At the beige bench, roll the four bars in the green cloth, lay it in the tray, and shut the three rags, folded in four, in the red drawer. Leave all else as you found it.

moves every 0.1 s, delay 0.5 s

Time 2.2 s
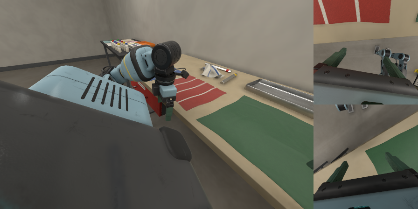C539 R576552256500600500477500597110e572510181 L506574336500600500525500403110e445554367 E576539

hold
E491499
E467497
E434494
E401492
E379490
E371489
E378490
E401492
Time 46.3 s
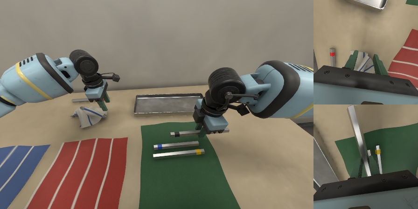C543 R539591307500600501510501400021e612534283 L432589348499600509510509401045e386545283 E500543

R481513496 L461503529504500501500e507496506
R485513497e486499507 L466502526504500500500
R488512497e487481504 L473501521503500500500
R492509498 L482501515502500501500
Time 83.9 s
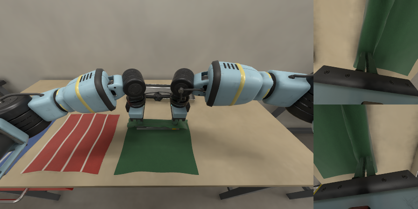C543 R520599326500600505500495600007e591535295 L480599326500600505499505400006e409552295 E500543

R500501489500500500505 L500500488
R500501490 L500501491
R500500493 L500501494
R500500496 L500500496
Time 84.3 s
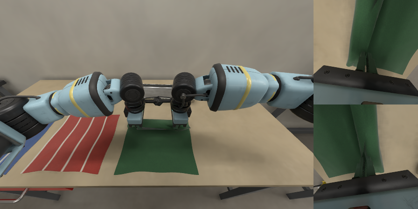C543 R520599320501600505501495600003e593535295 L480599320500600505499505400006e407553295 E500543

R500500498 L500500498
hold
hold
hold
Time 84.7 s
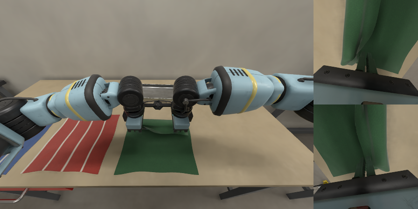C543 R520599316501600505501495600006e594535294 L480599316500600505499505400006e406554294 E500543

hold
hold
hold
hold
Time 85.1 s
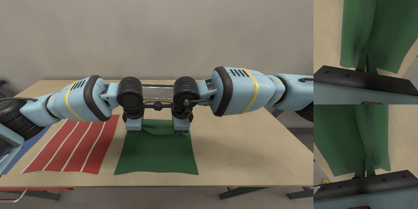C543 R520599315501600505501495600006e594535294 L480599315500600505499505400006e406554294 E500543

R500500495499500500524 L500500495500499500524
R500499489 L500499489499499500500
R500498481 L499498482
R500498476499500500500 L499498476499500500500
R500498476 L500499475e497498499
R500498478 L500499478499500500500
R500499484499499501500e503496498 L500499484
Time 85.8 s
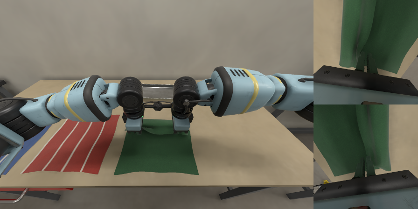C543 R520599314501600504501496600006e594535294 L480599314500600505500505400023e405554294 E500543

R500499490 L500499490499500500500
L500500496
R500501499
hold
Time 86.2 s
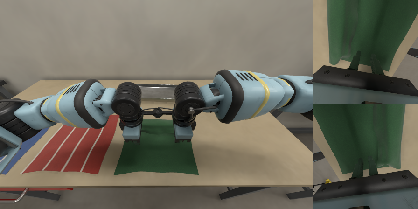C543 R520599304500600503501497600030e596534293 L480599304500600504500504400030e404554293 E500543

hold
R500501496500500500497 L500501496500500500497
R499503492 L500503492
R500505486499501499500 L500505486499500500500
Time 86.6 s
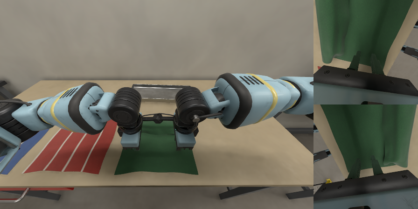C543 R520599300500600503500497600030e596534293 L480599300500600503500503400030e404554293 E500543

R500507482 L500506482
R500508479499500500500 L500507479499500500500
R500508478 L500508478498500500500
R500509479499500500500 L500509478
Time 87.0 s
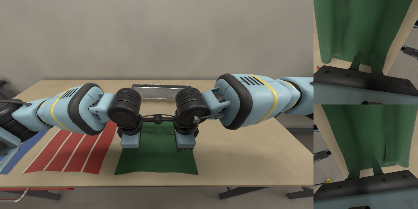C543 R520600299500600503500497600027e596534293 L480600299500600503500503400027e404555293 E500543

R499511481 L500511481499501500500
R499514488499500500500 L500514488
R500515496 L500515496
R501512500 L500511500
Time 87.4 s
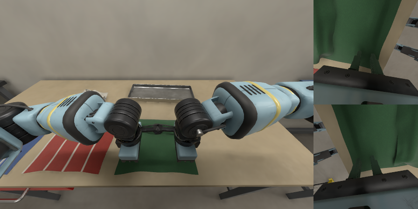C543 R520603290500600501501499600027e596536294 L480603290500600501500501400027e404558293 E500543

R500507500 L500507500
R500503500 L500503500
hold
hold
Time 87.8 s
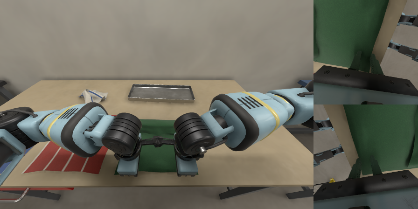C543 R520609284500600500501500600027e595540294 L480609284500600500499500400027e404561292 E500543

R500503502500500500495 L500503501500500500496
R500503502500500500490 L500502502500500500490
R500503503 L500502503
R500503503500500500497 L500502503500500500497
R500503504 L499502504
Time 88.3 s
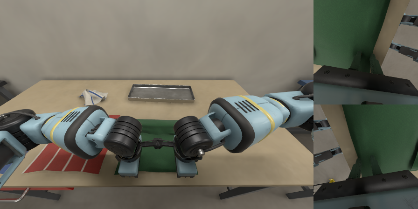C543 R520610284500600500501500600027e595541294 L480610285500600500499500400027e404562292 E500543

R500503503500500500495 L499502504500500501496
R500502503
R501502504500500500495 L500502503500500500495
R501503505500500500495 L500502504500500500495
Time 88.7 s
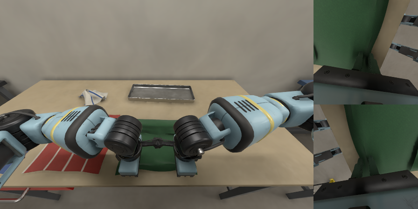C543 R520610285500600500501500600016e595541295 L480610285500600500499500400015e404562292 E500543

R500503503 L500502504
L500502503
R500502502
hold
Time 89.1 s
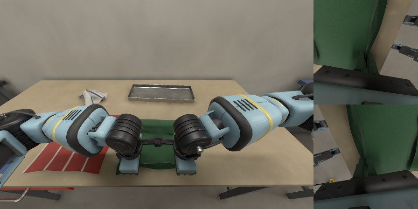C543 R520610286500600500501500600005e595541294 L480610286500600500499500400005e404562292 E500543

hold
hold
R501498502 L499497502e500502502
R501492503501500500500 L499491503501499500500
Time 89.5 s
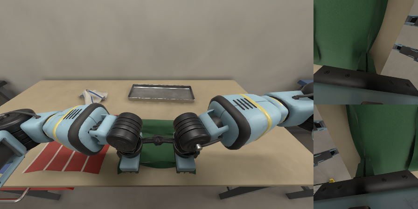C543 R520610287500600500501500600002e595541294 L480610287500600500499500400002e404562292 E500543

R501483504 L500483504
R500476505 L500476506
R500473508 L499475509
R501472511 L500473511e500474504
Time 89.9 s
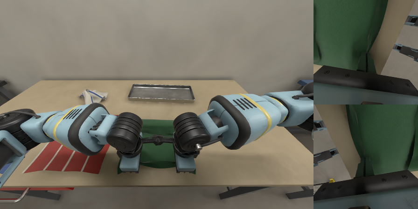C543 R520609287500600500501500600002e595541294 L480608287500600500499500400002e404561292 E500543

R501473513 L500473513e499468503
R500474515 L500473515e500474502
R500474517 L500474517
R500476518 L500476518
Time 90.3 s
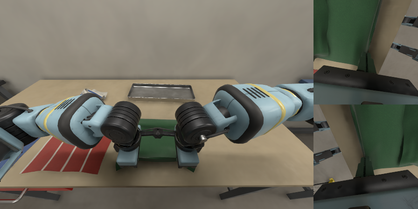C543 R520599289500600501501499600002e596535293 L480598290500600501500501400002e404556293 E500543

R500478521499500500500 L500479521499500500500e502478500
R500482523498500500500 L500482524498500500500e503478500
R500484525497500500500 L500483526497500500500e505486501
R500485527497500499500 L500485526497500500500e507492502
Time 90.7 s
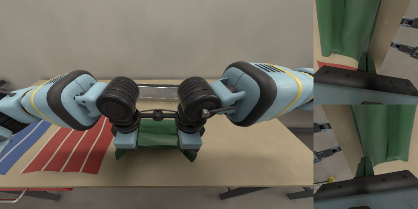C543 R520586296500600500500500600002e597529292 L480586296500600500500500400002e404544294 E500543

R500488528497500500500 L500489527497500500500e507493502
R500492527497500500500 L500492527497500500500e509489502
R500495524497500500500 L500495524497500501500e508486501
R500496520498500500500 L500496520498500500500e507489501
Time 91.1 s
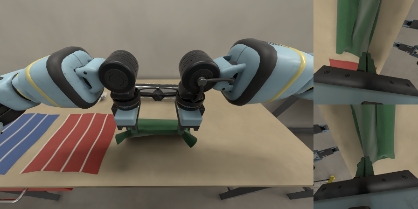C543 R520578306500600497501503600002e595526292 L480577306500600497500497400002e405537294 E500543

R500498514 L500497515e507496502
R500498509500500500500 L500498509500500500500
R500499505500500500500 L500499504500500500500
hold
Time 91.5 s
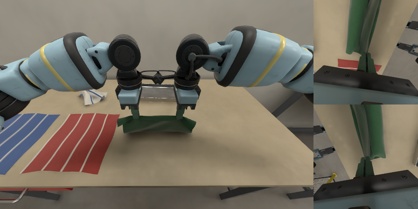C543 R520574318500600492501508600002e591526293 L480574318500600492500492400002e409532295 E500543

L500500500
hold
hold
hold
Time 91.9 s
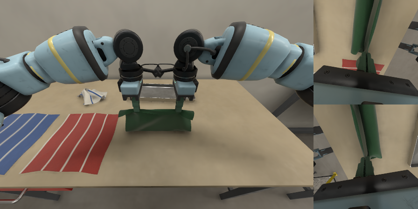C543 R520573322500600491501509600002e589526294 L480573322500600490500490400002e411531295 E500543

hold
hold
hold
hold
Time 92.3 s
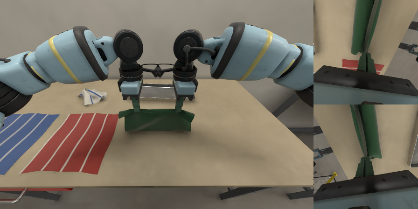C543 R520573322500600491501509600002e589526294 L480573322500600490500490400002e411531295 E500543

hold
hold
hold
hold
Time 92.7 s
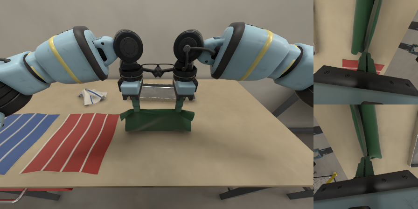C543 R520573322500600491501509600002e589526294 L480573322500600491500491400002e411531295 E500543

hold
hold
hold
hold
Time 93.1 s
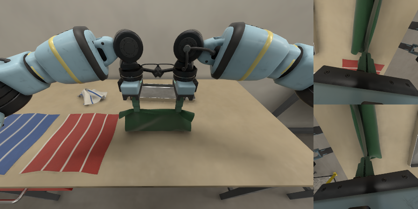C543 R520573322500600491501509600002e589526294 L480573322500600491500491400002e411531295 E500543

hold
hold
hold
hold
hold
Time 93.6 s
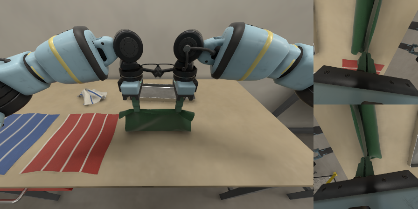C543 R520573322500600491501509600002e589526294 L480573322500600491500491400002e411531295 E500543

hold
hold
hold
hold
hold
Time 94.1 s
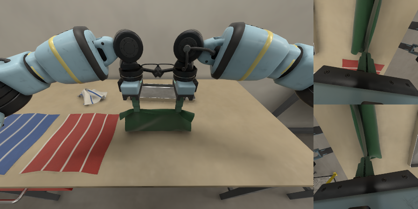C543 R520573322500600491501509600002e589526294 L480573322500600491500491400002e411531295 E500543

hold
hold
hold
hold
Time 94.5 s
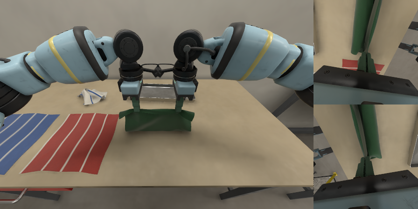C543 R520573322500600491501509600002e589526294 L480573322500600491500491400002e411531295 E500543

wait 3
R500501504499500500500 L500501505499500500500
R500502509498500500500 L500503510498500500500
R500505515496500500500 L501506515496500500500
R499507520495500500500 L501507520495500500500
R499508524494500500500 L501508524495500500500
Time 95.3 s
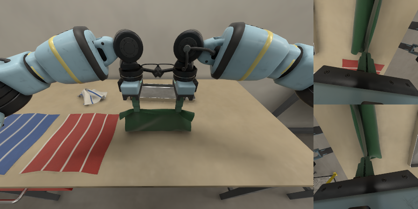C543 R520573322500600491501509600002e589526294 L480573322500600491500491400002e411531295 E500543

R500509526494500500500 L501509525495500500500
R500514524494500500500 L500513524494500501500
R500518521494500500500 L500517522494500501500
R500520520494500500500 L501520520494500500500
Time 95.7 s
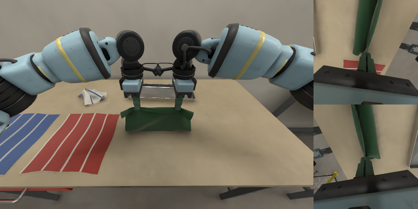C543 R520574327500599486501514599002e585528296 L480574327500599486500486401002e415533297 E500543

R499520519494500500500 L500521519494500500500
R499523514494500500500 L500523515494500500500
R500526510494500500500 L500525511494500500500
R500527507494499500500 L500527508494500500500
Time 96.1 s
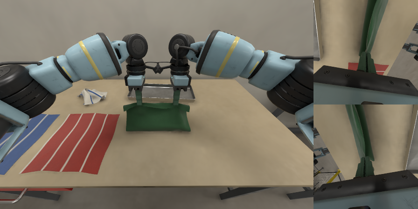C543 R520579338500597476501524597002e575533299 L480579338500597477500477403002e425536299 E500543

R500527505495500500500 L500527506495500500500
R500524502497500499500 L500524502497500501500
R500520499498500499500 L501519499498500501500
R500514498499500500500 L500514498
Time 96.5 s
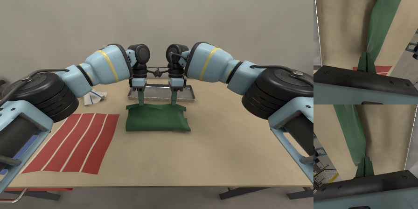C543 R520589345500594467501533594002e564539301 L480589345500594467500467406002e438542300 E500543

R500509498 L500510498
R500505499
hold
hold
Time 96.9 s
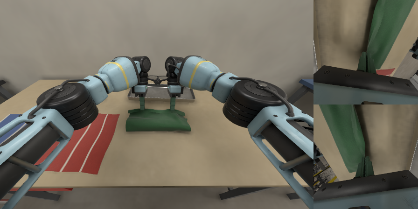C543 R520600346500592460500540592002e556546300 L480600346499592460500460408002e446548299 E500543

hold
hold
hold
R500500500500500500514 L500500500500500500514
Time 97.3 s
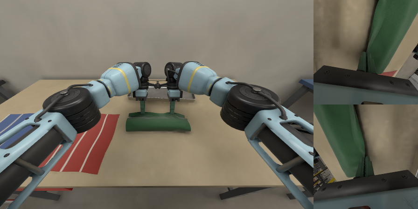C543 R520604346500591459500541591002e557547300 L480604346499591459500459409002e446549300 E500543

hold
hold
hold
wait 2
R500502501501500500500 L500502501501500499500
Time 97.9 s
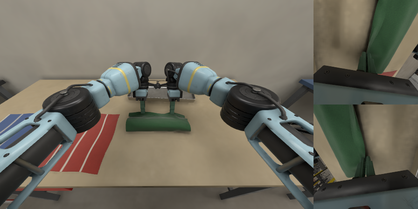C543 R520604346500591460500540591016e557547300 L480604346499591459500459409016e446549300 E500543

R500504502503500500500 L500504501503500499500
R500504504504500500500 L500505503505500500500e488498501
R500503505506500500500 L500504505506500500500e489496501
R500503506508500500500 L500503507507500500500
